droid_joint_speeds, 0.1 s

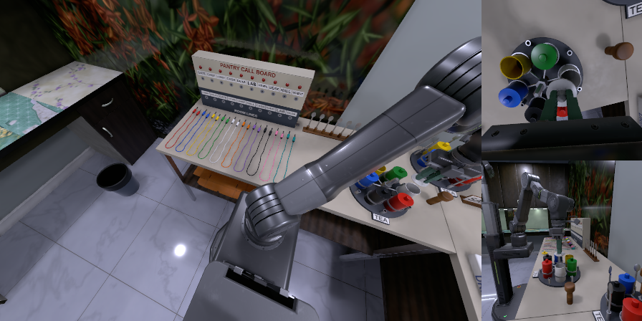R joints 49 51 60 0 70 -37, 419 -511 162, 0 0 -100, -21 -98 0, 14. Torso joints 469. Base. Camera -102 24 699, 53 21 -82, 37 -93 0

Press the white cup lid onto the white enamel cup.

[0.05, 0.16, -0.09, 0.00, -0.07, -0.05, 0.92, 0.000, 0.000, 0.000, 0.00]
